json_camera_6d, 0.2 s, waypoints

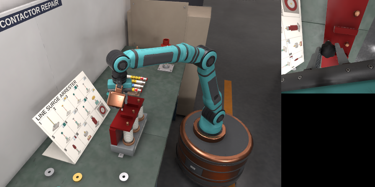R -96 39 1036, 1 81 59, 100 -5 5, 36. Camera 878, -1 -80 -60
{"arm": {"position": [-0.096, 0.039, 1.036], "rotation": [-0.072, -0.591, 0.804, 0.997, -0.049, 0.053], "gripper": 0.036}}

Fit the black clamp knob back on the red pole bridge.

{"arm": {"position": [-0.097, 0.044, 1.039], "rotation": [-0.071, -0.591, 0.804, 0.997, -0.049, 0.053], "gripper": 0.026}}
